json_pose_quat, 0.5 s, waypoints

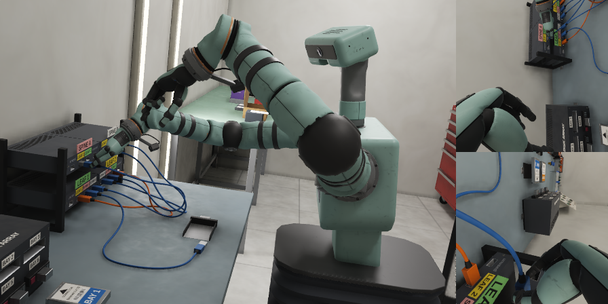R 693 -14 170, 71 0 -71, 1 100 0, 13, tips 14 21 105, 13 57 105, 5 38 53. L 447 345 385, 28 40 -87, -82 57 0, 26, tips 13 -13 104, 13 -66 106, 5 -37 63. Base. Camera 204 1256 561, 10 -97 -23, -98 -13 11
{"right": {"position": [0.693, -0.014, 0.170], "rotation": [0.382, 0.004, 0.924, 0.000], "gripper": 0.013, "thumb": [0.014, 0.021, 0.105], "index": [0.013, 0.057, 0.105], "middle": [0.005, 0.038, 0.053]}, "left": {"position": [0.447, 0.345, 0.385], "rotation": [0.227, -0.448, 0.857, 0.117], "gripper": 0.026, "thumb": [0.013, -0.013, 0.104], "index": [0.013, -0.066, 0.106], "middle": [0.005, -0.037, 0.063]}, "base": [0.000, 0.000, 0.000]}

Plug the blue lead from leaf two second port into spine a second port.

{"right": {"position": [0.676, -0.015, 0.165], "gripper": 0.003, "thumb": [0.012, 0.027, 0.104], "index": [0.013, 0.052, 0.105], "middle": [0.005, 0.037, 0.063]}, "left": {"position": [0.447, 0.345, 0.384], "index": [0.013, -0.066, 0.105], "middle": [0.005, -0.037, 0.062]}}
